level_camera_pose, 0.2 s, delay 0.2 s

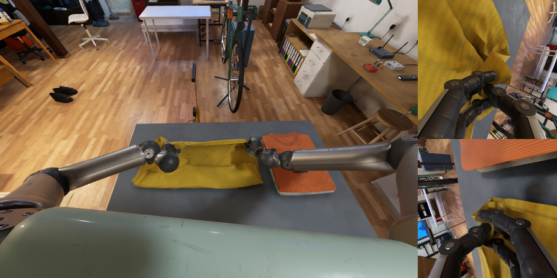R 233 680 445, -4 64 76, 3 77 -64, 0, tips 0 -3 144, 23 -4 143, 0 14 148, -23 -4 143. L -210 644 389, -26 69 67, -25 -72 64, 0, tips 0 3 143, 23 4 143, 0 -14 149, -23 5 143. Base. Head 5 55. Camera 734, 0 82 57, 100 0 0
R558670361496564576503577436000t500500500i500500500m500500500r500500500 L447661347474569567475428564000t500500500i500500500m500500500r500500500 B500500500 E500500

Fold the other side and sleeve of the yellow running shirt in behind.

R558671359496558581503581442000t500513493m500486495r500499500 L447667339464564567469423556000t500487492i500501499m500517494r500501499
